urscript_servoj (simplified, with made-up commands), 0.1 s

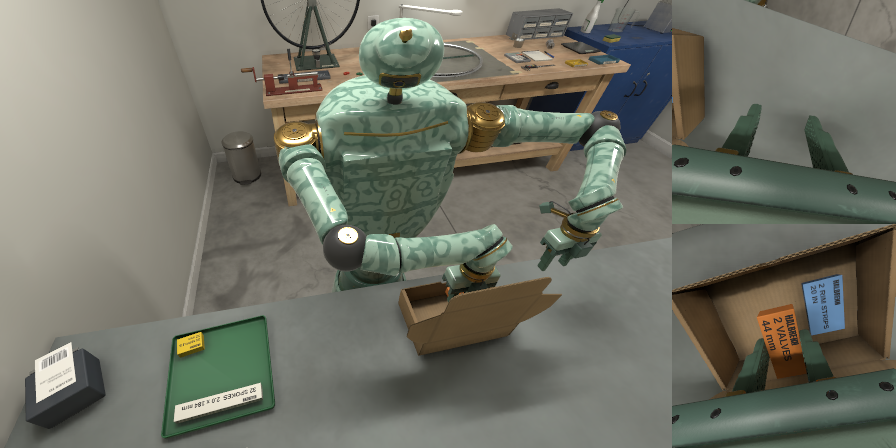R joints 86 -7 -93 82 115 -105 122, 384 114 114, -1 -1 -100, -1 100 -1, 35. L joints 80 85 -83 127 114 -103 78, 341 386 141, 1 4 -100, -6 100 4, 51. Torso joints 373. Base. Camera 751 -244 824, -69 9 -72, 16 99 -3
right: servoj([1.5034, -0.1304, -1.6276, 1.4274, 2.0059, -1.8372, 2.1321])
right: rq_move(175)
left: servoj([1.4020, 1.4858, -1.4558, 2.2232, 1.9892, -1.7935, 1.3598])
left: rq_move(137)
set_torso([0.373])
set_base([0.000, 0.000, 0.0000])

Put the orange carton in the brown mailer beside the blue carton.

right: servoj([1.4869, -0.1301, -1.6327, 1.4223, 1.9867, -1.8282, 2.1198])
right: rq_move(186)
left: servoj([1.4018, 1.4862, -1.4558, 2.2228, 1.9892, -1.7928, 1.3590])
set_base([0.000, 0.000, 0.0001])
